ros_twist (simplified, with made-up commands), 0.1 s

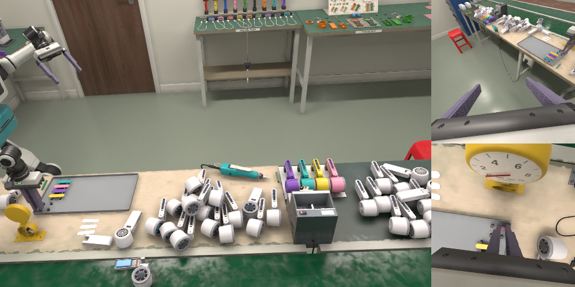R 497 -514 781, 0 0 -100, -100 1 0, 13. L 493 111 1045, 60 -38 -71, -54 -84 0, 128. Base. Camera 1261 -1424 1752, -3 79 -61, 100 -1 -6

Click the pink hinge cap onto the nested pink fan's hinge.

right_twist: {linear: {x: -0.001, y: 0.000, z: 0.169}, angular: {x: 0.00, y: 0.00, z: 0.00}}
right_gripper: {position: 0.010}
left_twist: {linear: {x: 0.000, y: 0.000, z: 0.000}, angular: {x: 0.00, y: 0.00, z: 0.00}}
left_gripper: {position: 0.128}
cmd_vel: {linear: {x: 0.000, y: 0.000}, angular: {z: 0.00}}
